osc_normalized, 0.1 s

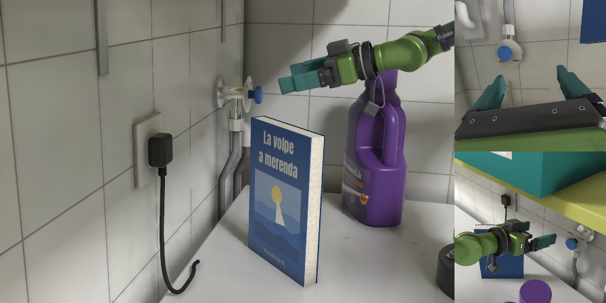R 286 -263 306, 88 -40 -27, 38 92 -12, 94. Camera 500 774 452, -9 -96 -27, -100 9 1

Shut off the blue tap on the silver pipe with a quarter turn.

[-0.008, -0.070, -0.020, 0.009, -0.034, -0.058, -1.00]
